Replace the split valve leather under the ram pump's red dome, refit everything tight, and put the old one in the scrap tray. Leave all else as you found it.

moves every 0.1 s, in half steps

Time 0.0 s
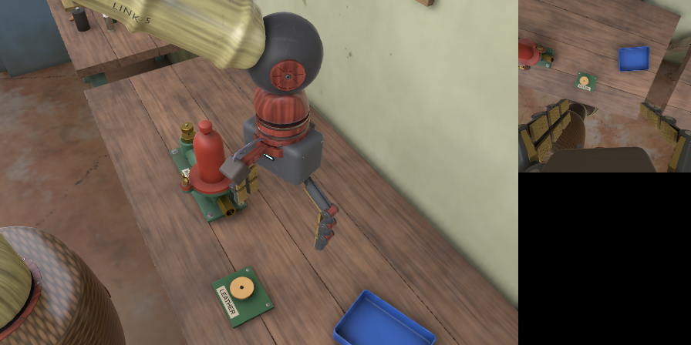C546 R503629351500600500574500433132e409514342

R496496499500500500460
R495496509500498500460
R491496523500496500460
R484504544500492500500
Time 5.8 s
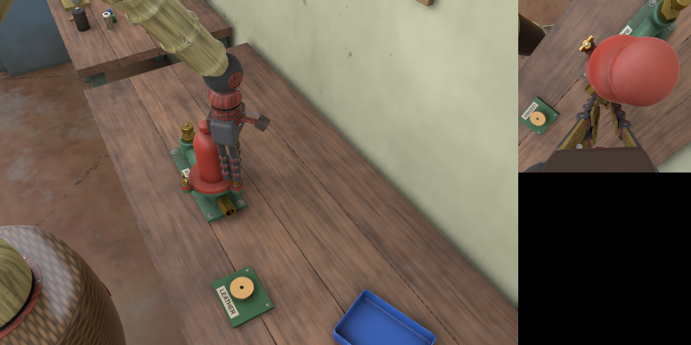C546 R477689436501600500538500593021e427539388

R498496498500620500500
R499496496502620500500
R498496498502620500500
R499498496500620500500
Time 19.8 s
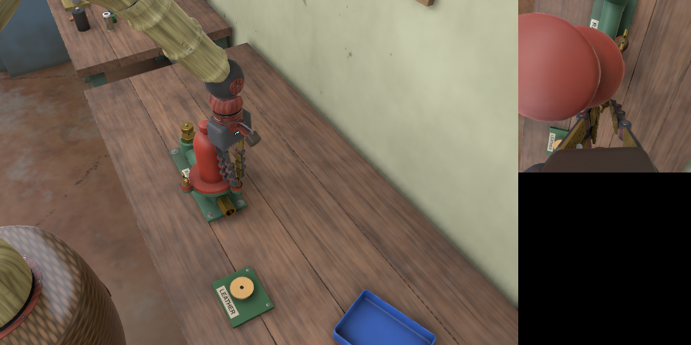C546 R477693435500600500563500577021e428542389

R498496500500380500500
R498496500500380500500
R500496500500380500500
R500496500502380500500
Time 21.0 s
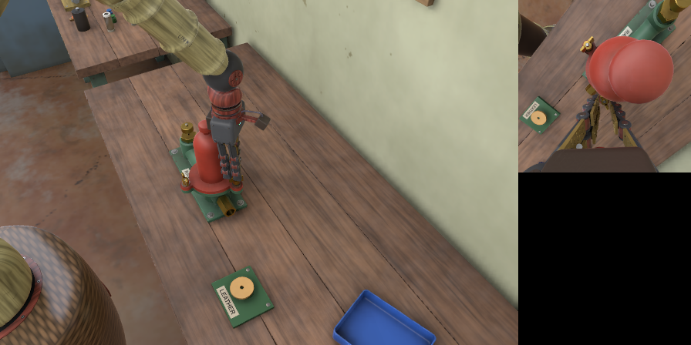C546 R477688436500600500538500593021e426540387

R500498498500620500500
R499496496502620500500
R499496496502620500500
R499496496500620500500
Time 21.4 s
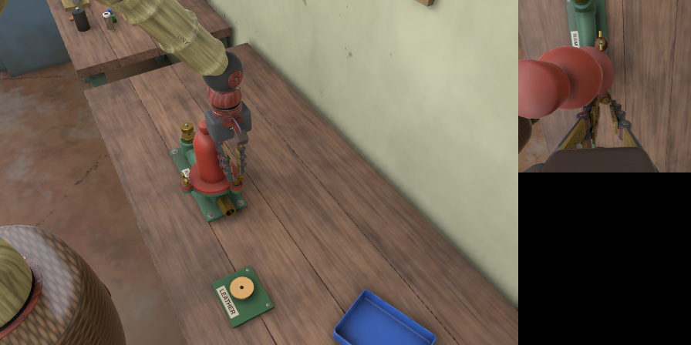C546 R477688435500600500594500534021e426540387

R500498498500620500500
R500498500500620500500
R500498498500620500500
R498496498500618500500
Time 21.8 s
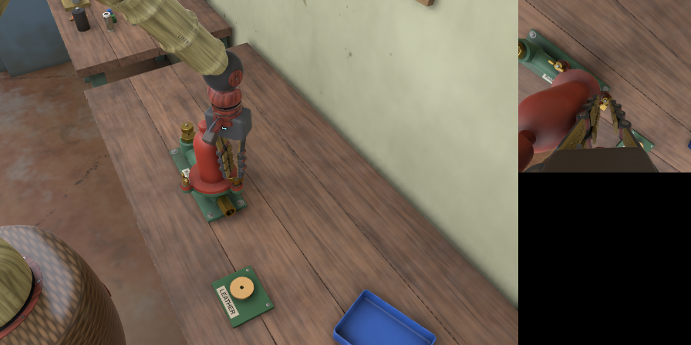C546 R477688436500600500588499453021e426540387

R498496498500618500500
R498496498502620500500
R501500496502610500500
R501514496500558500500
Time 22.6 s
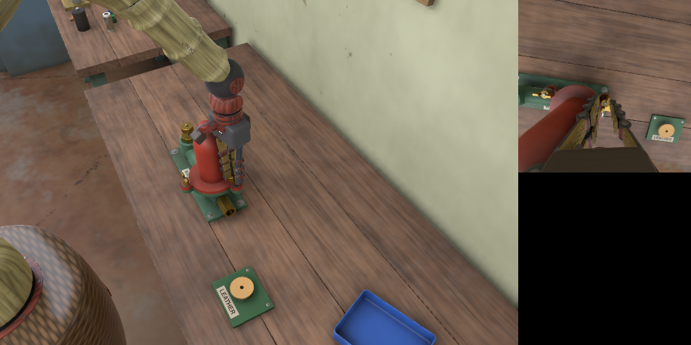C546 R477693436500600499570499429021e428542389

R499496496500380500500
R500496498500380500500
R500496498500380500500
R500496498500380500500
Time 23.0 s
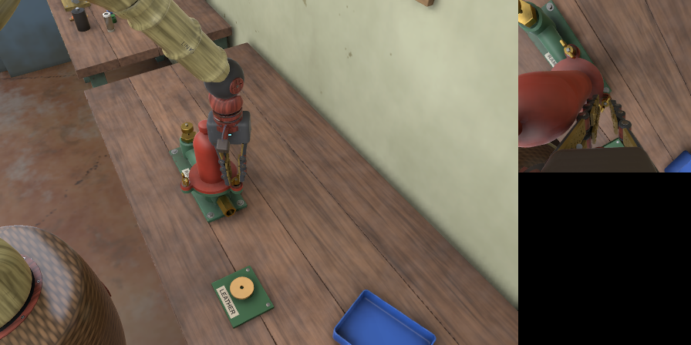C546 R477692435500600500600500505021e428542389

R500496500500380500500
R500496500500380500500
R498496500500380500500
R498496500500380498500
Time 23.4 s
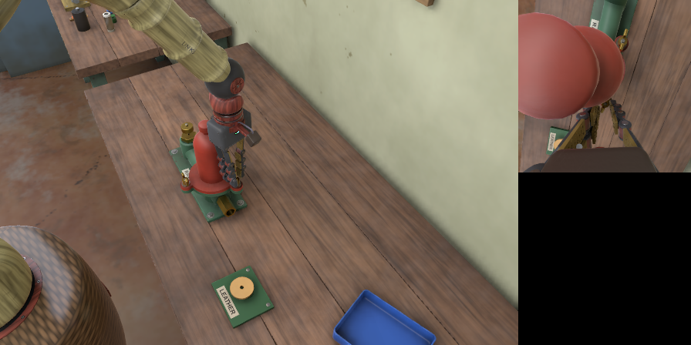C546 R477692435500600500563500577021e428542389

R498496500502380498500
R498496500502380500500
R498496500500380500500
R500496500500380500500
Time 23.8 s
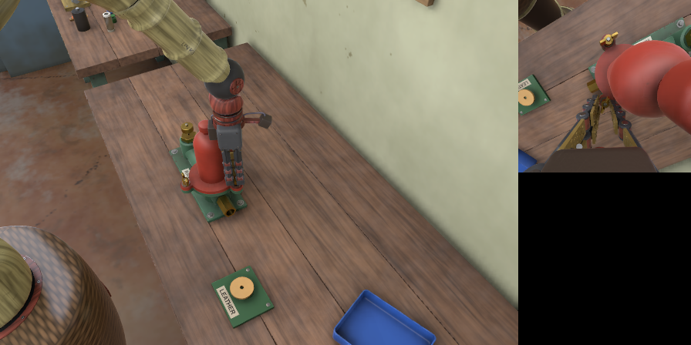C546 R477692435500600500485500599021e428542388

R498496500500388500500
R498496500500428500500
R498496500500470500500
hold
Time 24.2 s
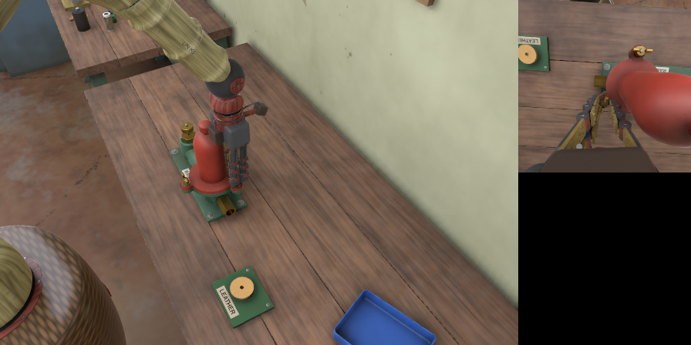C546 R477692436500600500445500583021e428542389

Re514492512
hold
Re511496510
hold
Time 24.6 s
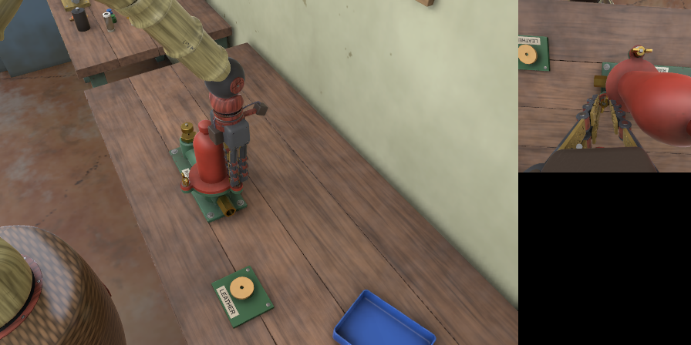C546 R477692436500600500445500584021e428541389

hold
R498498498
R498488498500508500500
R498474498500524500500
R498468498502552500500
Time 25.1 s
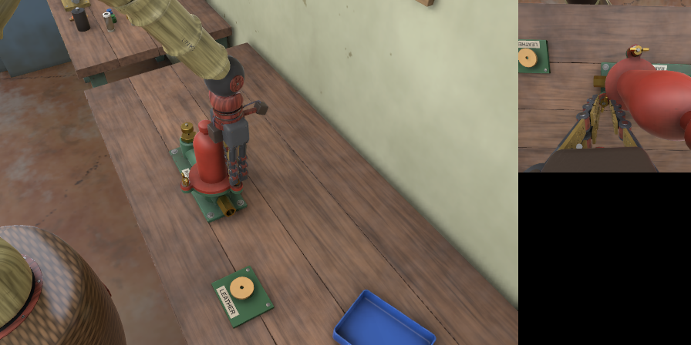C546 R477690436500600500451500587021e428540389

R498478498502586500500
R499492496500610500500
R500498498500618500500
R500498498500620500500
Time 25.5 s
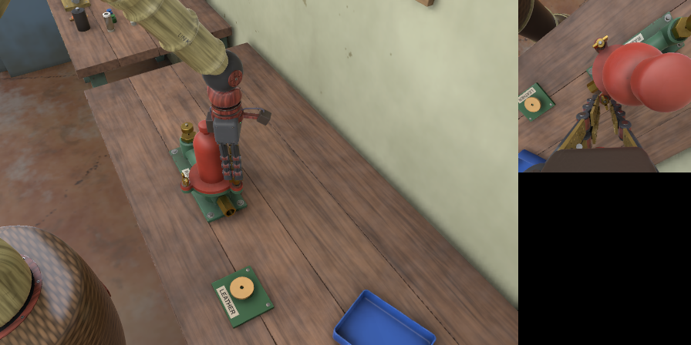C546 R477688436500600500518500598021e427539388

R500496498500620500500
R498496498500620500500
R498498498500620500500
R498498498500620500500
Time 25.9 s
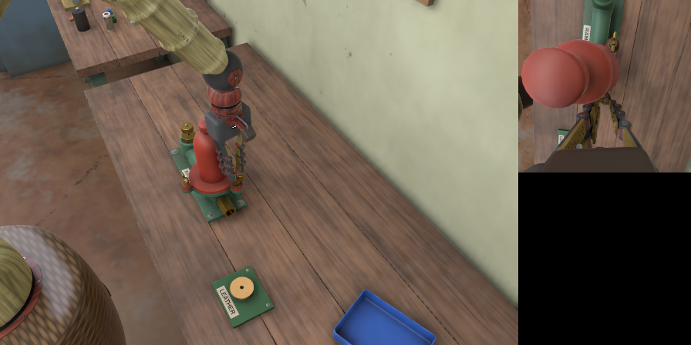C546 R477688436501600500585500553021e427539388

R500498498502620500500
R500496498502620500500
R501496496500620500500
R499496496500618500500
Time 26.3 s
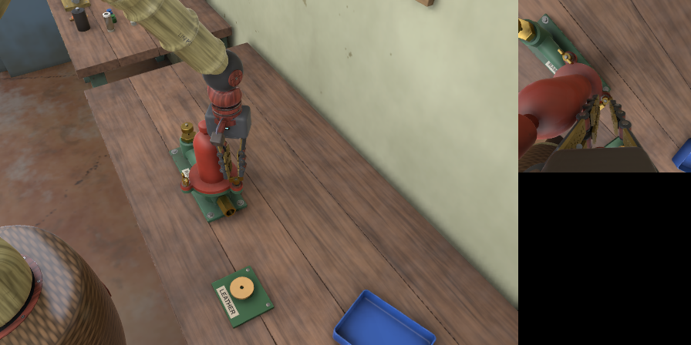C546 R477688436500600500596500472021e427539388

R498498498500618500500
R498498498502620500500
R500498498502620500500
R500506498500594500500
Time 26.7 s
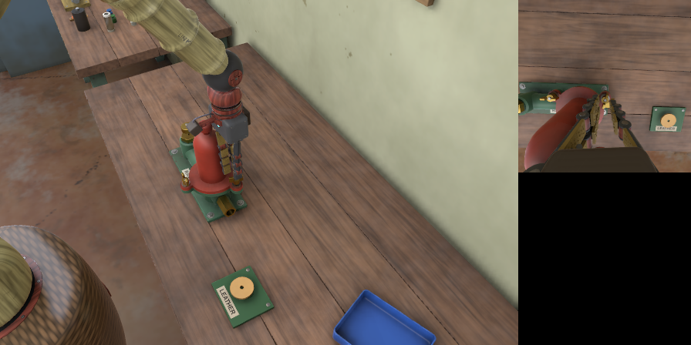C546 R477688436500600500544500410021e427539388

R500522498500550500500
R498530498
R498526498
R500512498
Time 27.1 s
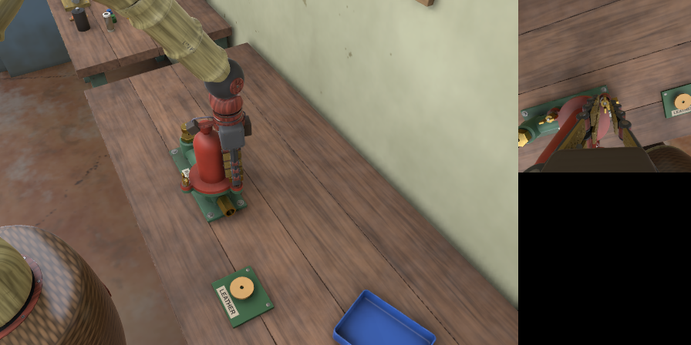C546 R477693436500600499523499403021e429542390

hold
Re512504512
hold
R498498498500500500487
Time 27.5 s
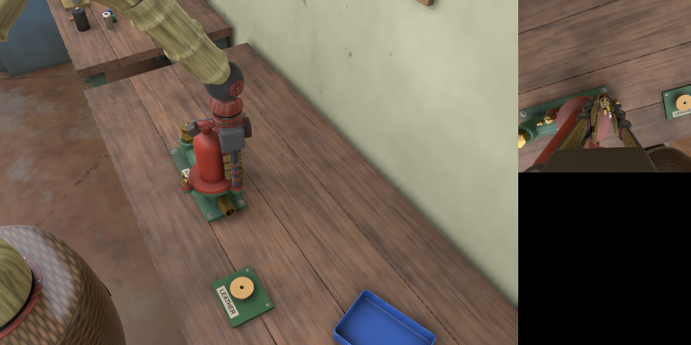C546 R477694436500600500523500403021e429542390

hold
hold
hold
hold
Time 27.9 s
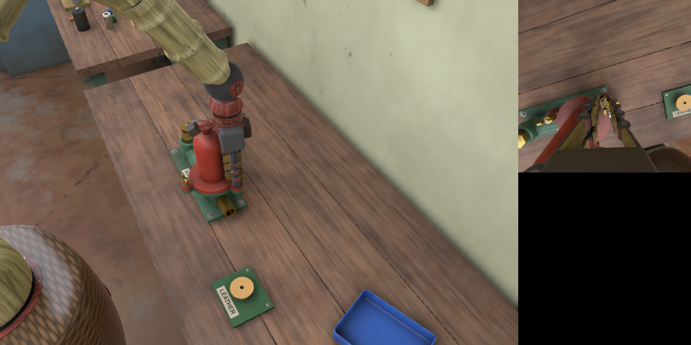C546 R477694435500600499523499403017e429542390

hold
hold
hold
hold
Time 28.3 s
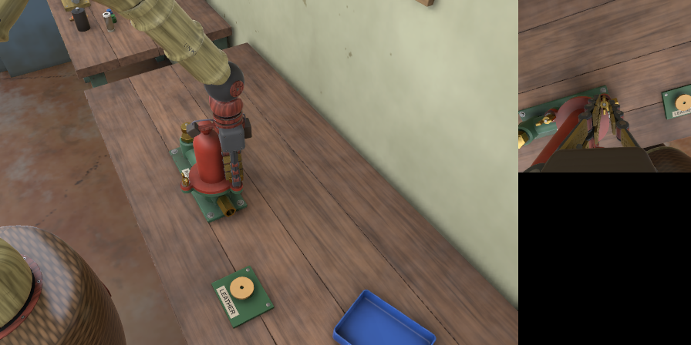C546 R477694435500600499523499403015e429542390

hold
hold
hold
hold
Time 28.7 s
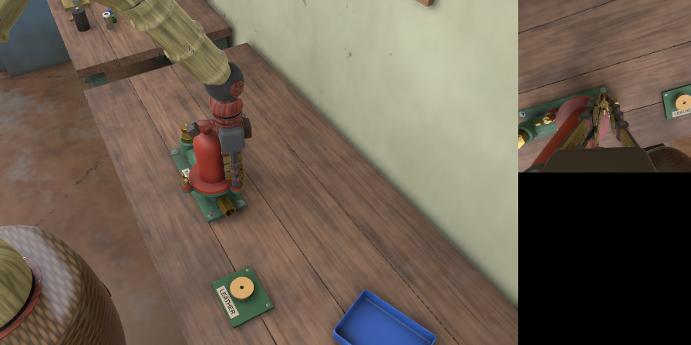C546 R477694435500600499523499403015e429542390

hold
R500496500500458500500
R500496500500414500500
R500494500500390500500
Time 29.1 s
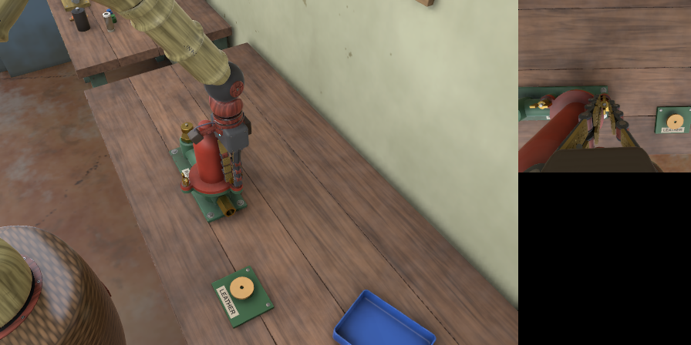C546 R477694435500600499557499418015e429542390

R498494502500388500500
R498494502500388500500
R498494502500388500500
R498494502500388500500
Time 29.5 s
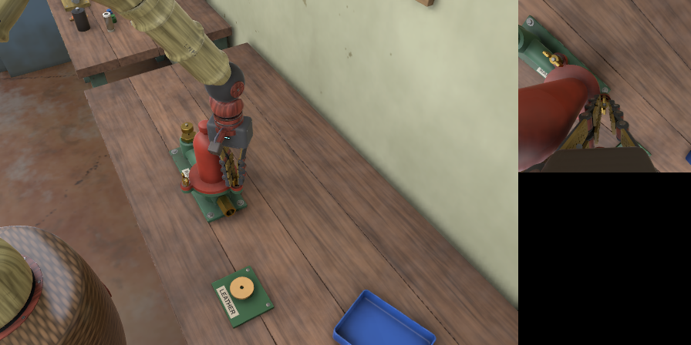C546 R478694435500600500598500481015e429542390

R496494501500388500500
R496494501500388500500
R496494501500388500500
R494494501500388500500
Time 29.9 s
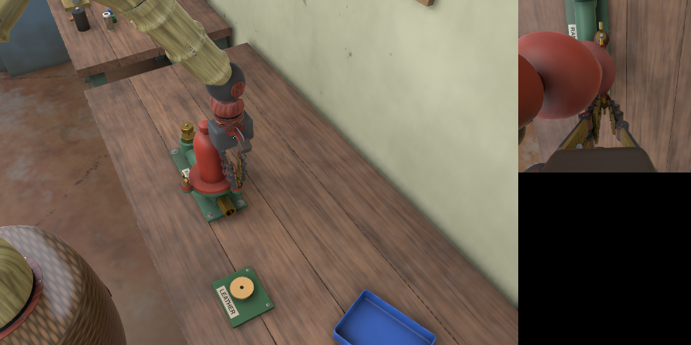C546 R478694435500600500584500555015e429542390

R494494501500396500500
R494490501500432500500
R492486501500470500500
R492484499
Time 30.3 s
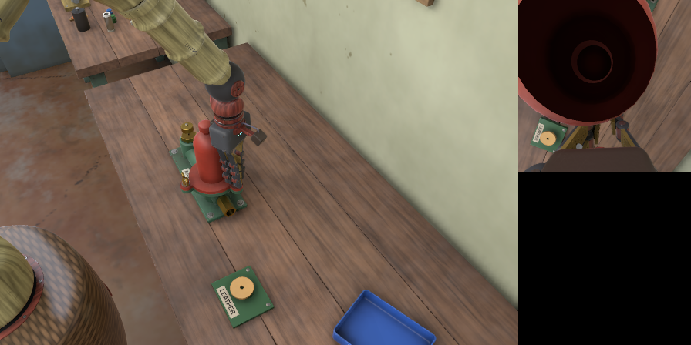C546 R478694435501600500556500583015e429542390

hold
hold
R492488499
R492492499
hold
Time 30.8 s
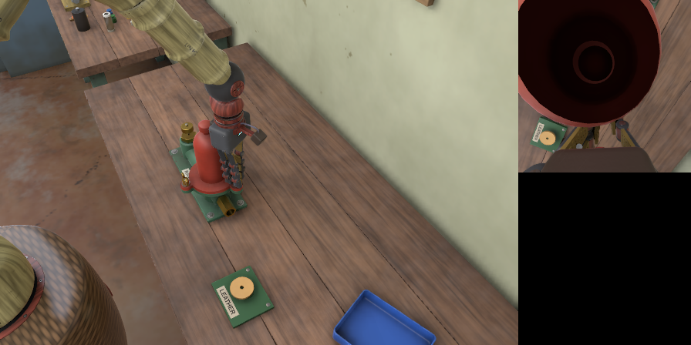C546 R478694435501600500556500583015e429542390

hold
R492492499502456502500
R492492499500414502500
R492492499500390502500
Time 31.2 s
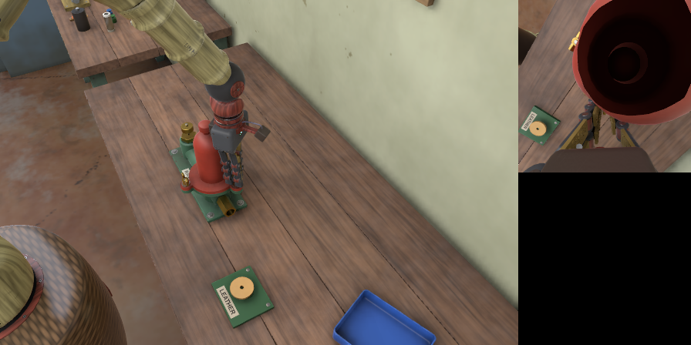C546 R478694436501600500530499595014e429542389

R494496499500388502500
R494498499500386502500
R494496499500394500500
R494492497500430500500
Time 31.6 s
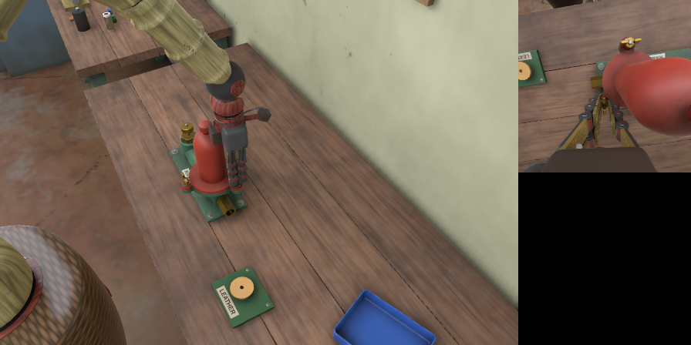C546 R478693436500600501456500590014e429542389

R494490497
R494490497
hold
hold
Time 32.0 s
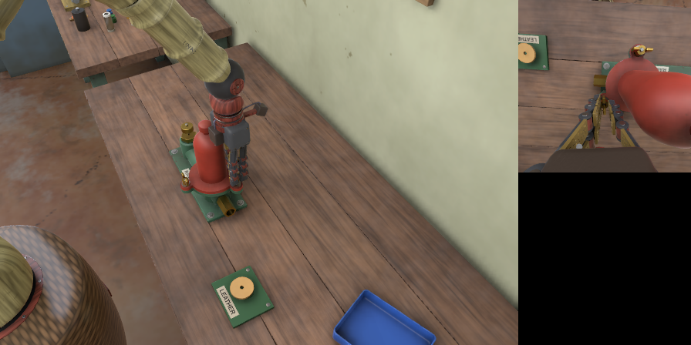C546 R478693436500600501445500583014e428541389

hold
R495482495
R497470495
R499462490500512502500
R508466485500526500500
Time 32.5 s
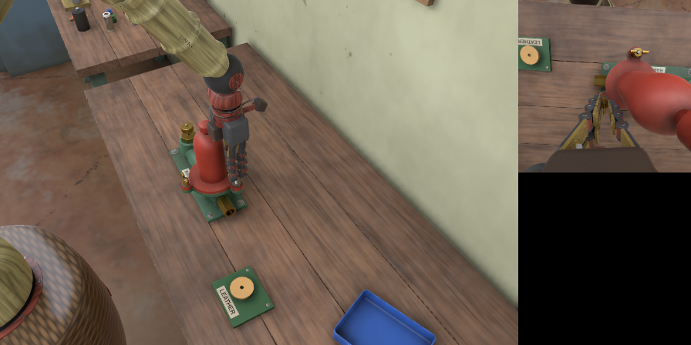C546 R477688435500600501447499585014e427539387

R520476475500552500500
R529484466500574500500
R532490462500586500500
R529494464500588500500
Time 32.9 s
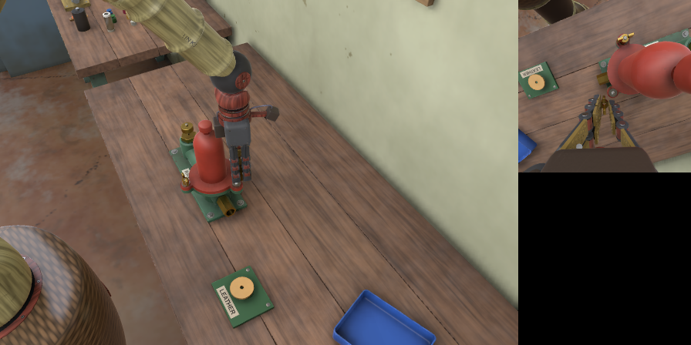C546 R482685429500600501490499600014e428537383

R525500467500588500500
R520506471500590500500
R516518476498590500500
R513528480498590500500
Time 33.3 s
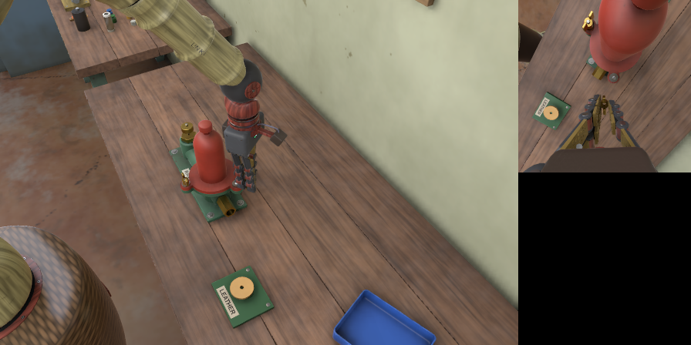C546 R487687424500600500551500586014e431538381

R510538483500590500500
R510544485500586500500
R506560489500570500500
R503578492500550498500
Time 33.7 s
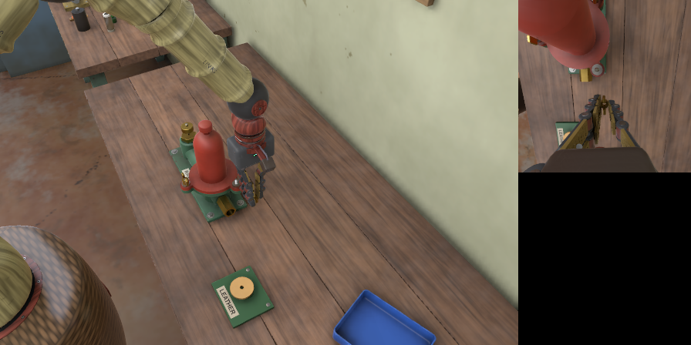C546 R489697421500600500590500544014e437544383

R501588494500528498500
R501582496
R498562498
R498540498
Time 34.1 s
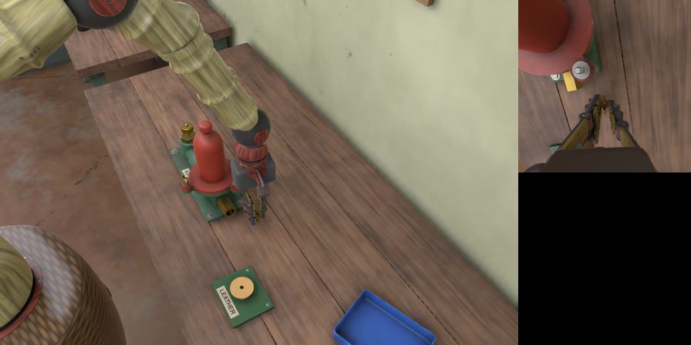C546 R490714421500600499594500533014e443555388

R498516500
R496502497
hold
hold
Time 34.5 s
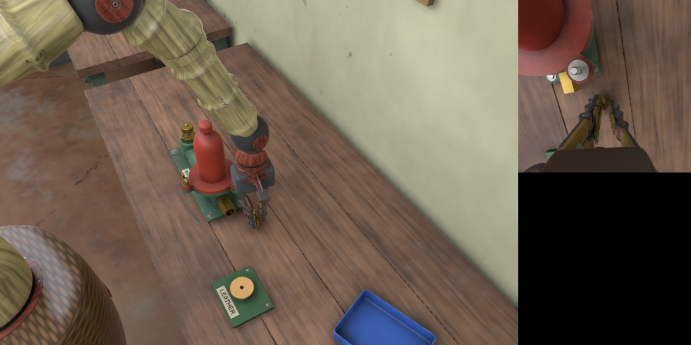C546 R489716420501600500594500533014e444557388

Re513506510
R500498500
hold
hold
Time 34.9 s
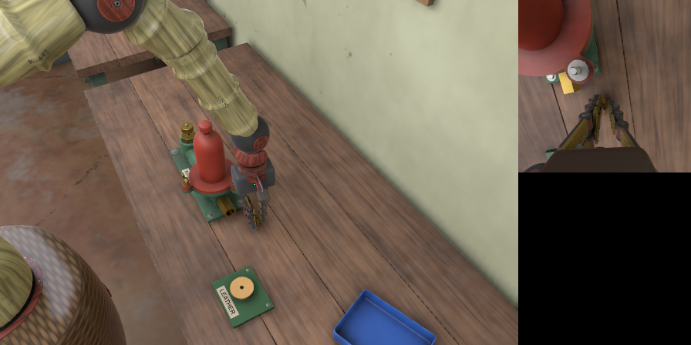C546 R490716421500600500594500533014e445557389

hold
R498498498
R498502498
R498506498
R498506500
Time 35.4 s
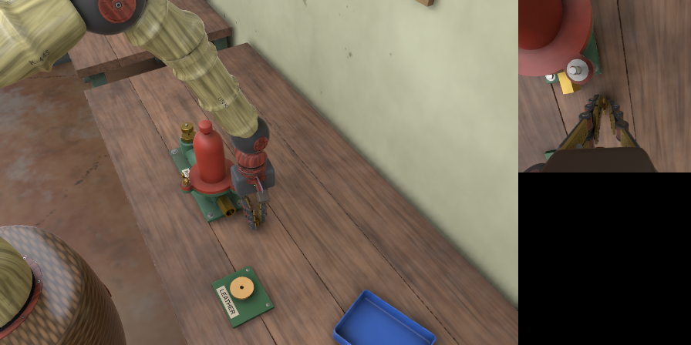C546 R489717420500600500594500533014e445557389

R500506500
R500506500
R498508498
R498508498
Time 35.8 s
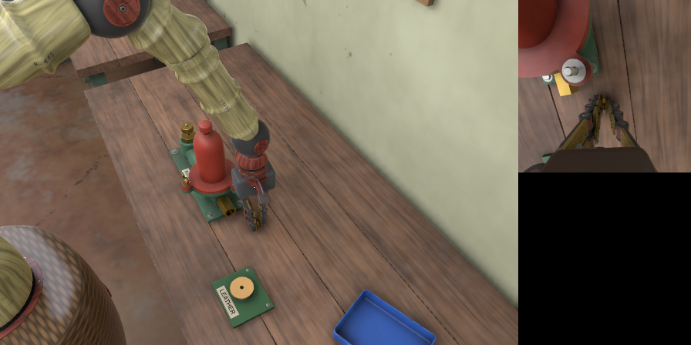C546 R490719421500600500594500533014e446559390

R498496498
hold
hold
hold
